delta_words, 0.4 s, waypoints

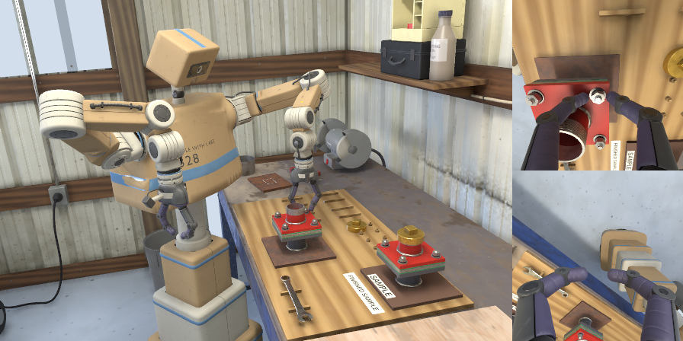R -228 498 1011, 0 100 0, -78 0 63, 24, tips 0 -21 130, 0 20 130. L 125 603 1385, -1 100 0, 98 1 20, 24, tips 0 21 146, 0 -20 146. Base. Camera 740, -2 32 95, 100 7 0

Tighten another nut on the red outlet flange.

R right 0 open 1t500500500i500500500 L right 0 tipaway 0 close 10t500494499i500504500 B500500500
